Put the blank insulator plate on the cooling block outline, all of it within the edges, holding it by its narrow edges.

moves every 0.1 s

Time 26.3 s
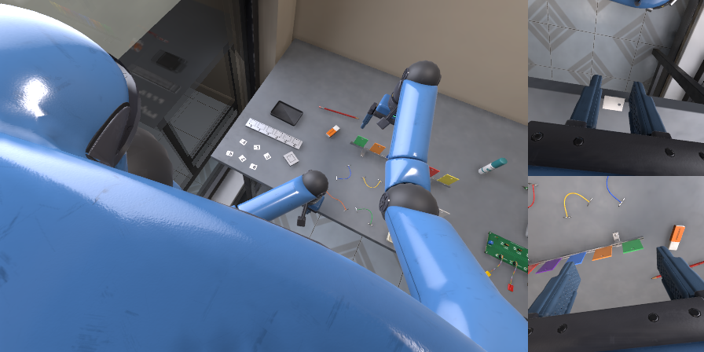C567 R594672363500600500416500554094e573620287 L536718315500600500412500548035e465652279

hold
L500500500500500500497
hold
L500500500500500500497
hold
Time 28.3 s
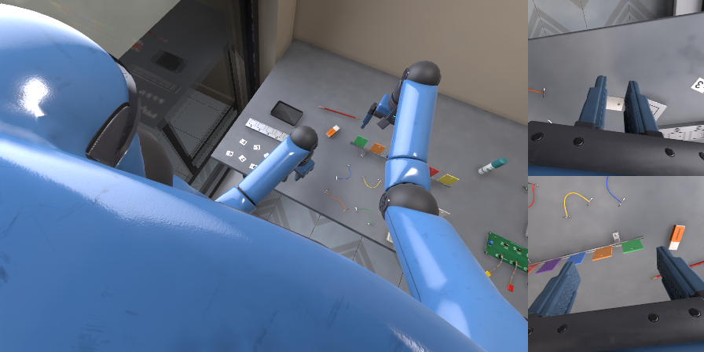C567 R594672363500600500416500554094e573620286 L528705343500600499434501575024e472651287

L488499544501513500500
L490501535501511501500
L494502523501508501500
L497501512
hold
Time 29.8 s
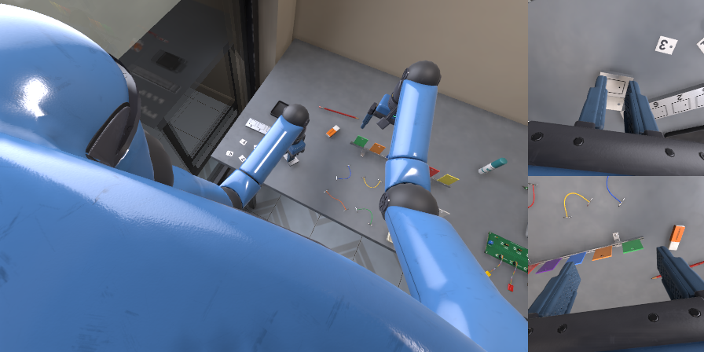C567 R594672363500600500416500554094e573620287 L524705360500600500448500586024e476649295

hold
hold
hold
hold
hold
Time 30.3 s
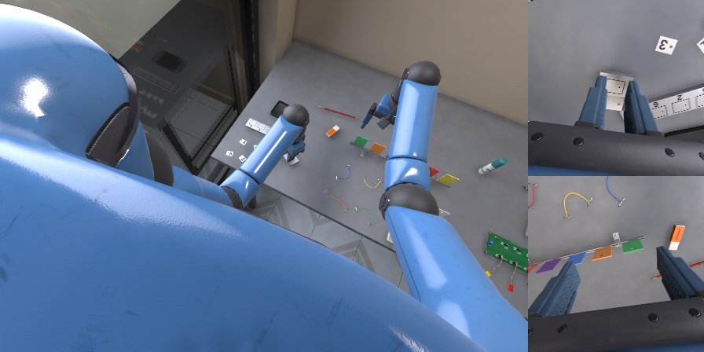C567 R594672363500600500416500554094e573620287 L524705359500600500448500586024e476649295

hold
hold
hold
hold
L500510501
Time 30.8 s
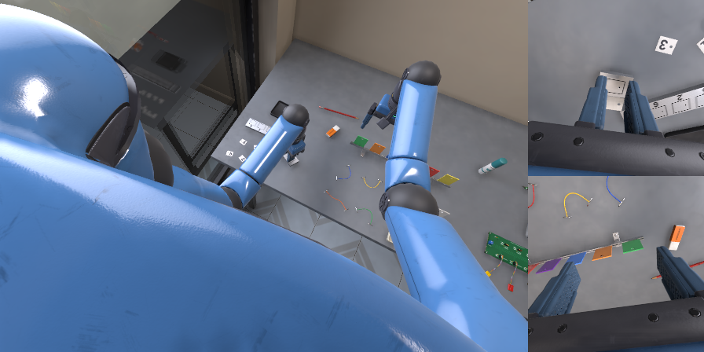C567 R594672363500600500416500554094e573620287 L524705359500600500448500586024e476649295

L500521502
L499521501500501500500
L500515500
L500510500
L500505500
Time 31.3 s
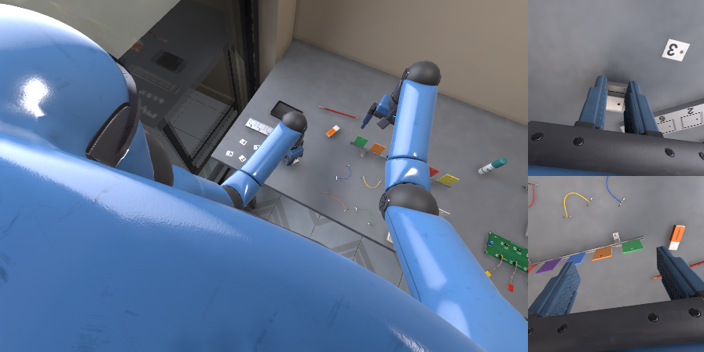C567 R594672363500600500416500554094e573620286 L524715360500600500449500586024e477649296

L500502500
hold
hold
hold
hold
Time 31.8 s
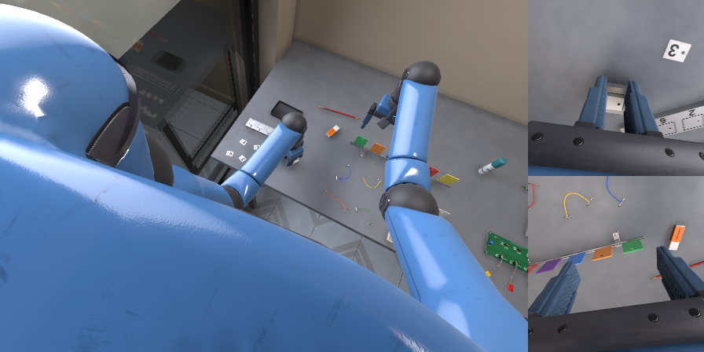C567 R594672363500600500416500554094e573620287 L524715360500600500449500586024e477649296

hold
hold
hold
hold
hold
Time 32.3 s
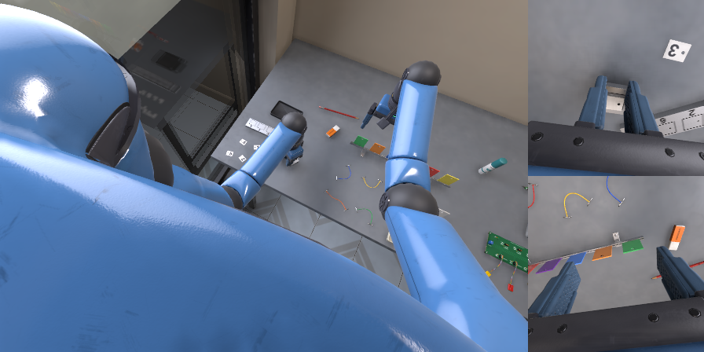C567 R594672363500600500416500554094e573620287 L524715360500600500449500586024e477649296

hold
hold
hold
hold
hold
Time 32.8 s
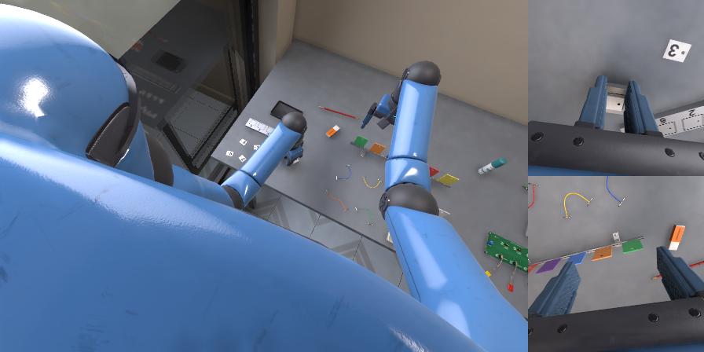C567 R594672363500600500416500554094e573620287 L524715360500600500449500586024e477649296

hold
L500500500500500500514
hold
hold
hold
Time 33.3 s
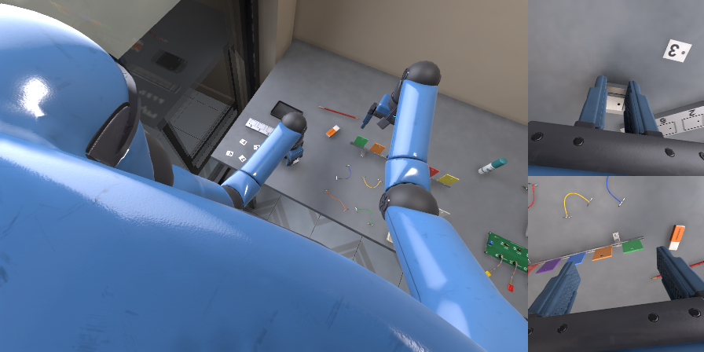C567 R594672363500600500416500554094e573620287 L524715360500600500449500586025e477649296

hold
hold
L500497499
L499492499
L499483500
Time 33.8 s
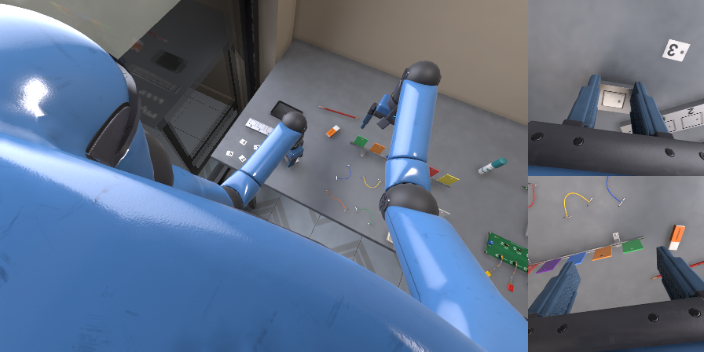C567 R594672363500600500416500554094e573620286 L524714360500600500449500586038e477649296

L500470500
L500463500
L500466500
L500475500
L500488500
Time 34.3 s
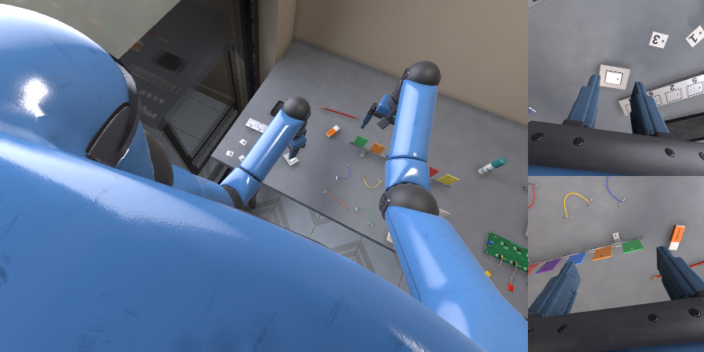C567 R594672363500600500416500554094e573620287 L524697360500600500449500586038e477649296

L500497500
hold
hold
hold
hold
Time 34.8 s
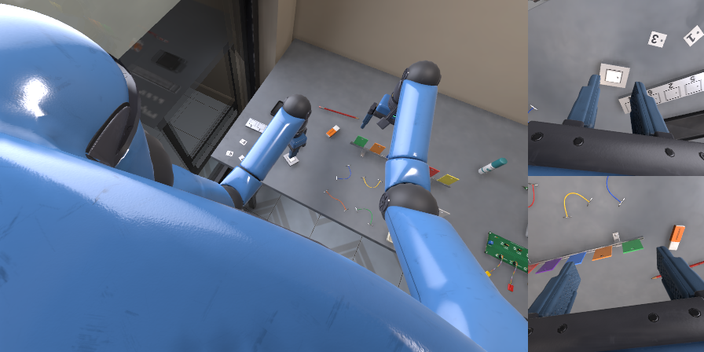C567 R594672363500600500416500554094e573620286 L524696360500600500449500586038e477649296

hold
hold
hold
hold
hold
